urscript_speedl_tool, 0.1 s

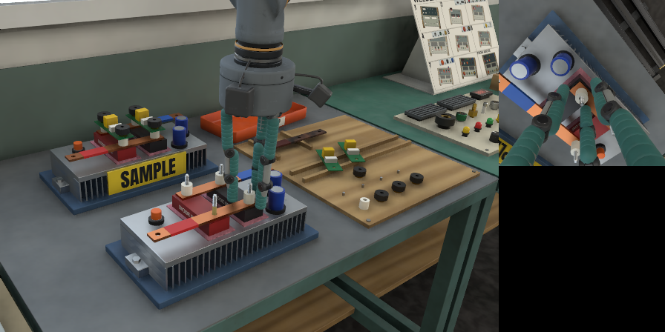R 23 391 689, 0 100 -1, 62 -1 -78, 36. Camera 494, 3 45 89, 100 -6 0

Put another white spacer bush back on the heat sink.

speedl(in_tool([-0.004, -0.004, -0.036, 0.00, 0.00, 0.00]), a=5)
rq_move(184)
